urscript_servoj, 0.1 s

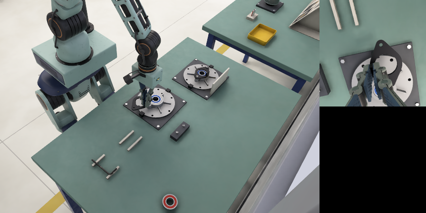R joints -1 17 12 133 -8 30 -75, 365 69 951, 0 -1 -100, -100 -8 0, 5. Torso joints 409. Camera 837 -452 1769, -39 51 -77, 75 66 5
servoj([-0.0219, 0.3052, 0.2083, 2.3219, -0.1417, 0.5293, -1.3095])
rq_move(246)
set_torso([0.409])

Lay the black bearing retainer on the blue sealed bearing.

servoj([-0.1360, 0.3657, 0.2156, 2.2505, -0.1474, 0.5433, -1.1537])
rq_move(255)
